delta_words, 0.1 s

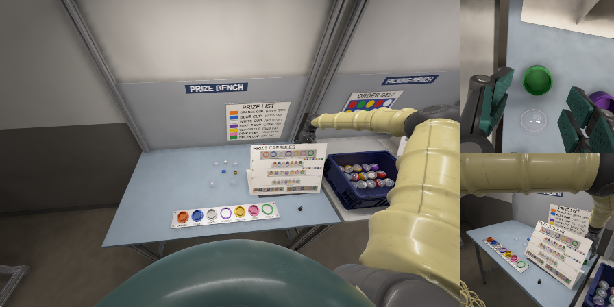R 484 737 753, 0 100 0, -100 0 8, 65. Base. Camera 826, 0 72 70, 100 0 0

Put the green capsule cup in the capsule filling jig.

R down 5 B500500500
